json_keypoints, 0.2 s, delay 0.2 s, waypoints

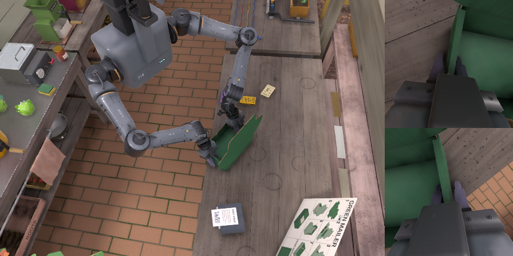R 521 -32 25, 44 3 -90, 9 -100 1, 26. L 499 203 24, 44 4 -90, 8 -100 0, 26. Base. Camera 995 -475 1408, -43 31 -85, 69 72 -9
{"right": {"points": [467.7, -35.6, 132.7, 518.9, -9.0, 25.1, 522.9, -54.7, 25.4]}, "left": {"points": [446.5, 198.4, 132.2, 501.1, 180.2, 24.4, 497.3, 226.0, 24.5]}, "base": [0.0, 0.0, 0.000]}

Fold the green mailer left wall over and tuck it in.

{"right": {"points": [465.8, -35.6, 170.2, 518.1, -9.3, 63.0, 522.3, -55.0, 63.6]}, "left": {"points": [444.0, 198.5, 170.5, 500.4, 179.9, 63.7, 496.6, 225.7, 63.6]}, "base": [-0.1, 0.0, 0.001]}
